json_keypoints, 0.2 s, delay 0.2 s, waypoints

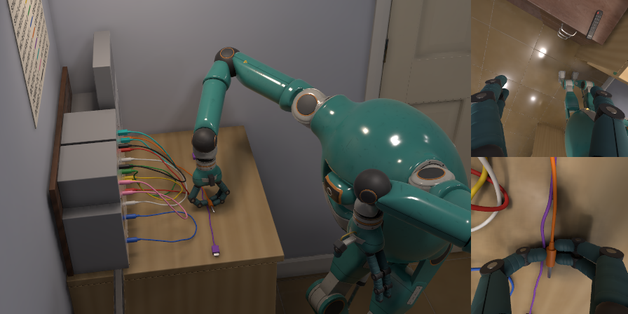R 375 -340 -3, 0 6 -100, -99 14 1, 10, tips 0 -12 124, 12 15 127, -12 15 129. L 365 312 261, 0 0 -100, 0 -100 0, 126, tips 0 75 145, 12 -74 147, -12 -74 147. Base. Camera 1128 1046 1305, -43 -69 -58, -85 53 -1
{"right": {"points": [374.2, -347.1, 116.4, 389.3, -342.5, -3.5, 359.8, -338.3, -3.4], "thumb": [0.0, -12.3, 124.4], "index": [11.5, 14.5, 127.4], "middle": [-11.5, 14.7, 128.6]}, "left": {"points": [364.8, 311.8, 381.3, 365.2, 238.5, 261.4, 364.9, 384.6, 261.1], "thumb": [0.0, 75.1, 145.4], "index": [11.5, -74.0, 146.6], "middle": [-11.5, -74.0, 146.6]}, "base": [0.0, 0.0, 0.000]}

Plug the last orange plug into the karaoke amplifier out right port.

{"right": {"points": [377.7, -360.0, 115.2, 386.3, -342.3, -3.6, 366.5, -339.4, -2.9], "thumb": [0.0, -0.3, 120.3], "index": [11.5, 2.5, 123.3], "middle": [-11.5, 1.4, 122.9]}, "left": {"points": [366.2, 310.8, 382.0, 366.4, 237.7, 262.0, 366.1, 383.8, 261.9]}, "base": [0.1, -0.1, 0.000]}
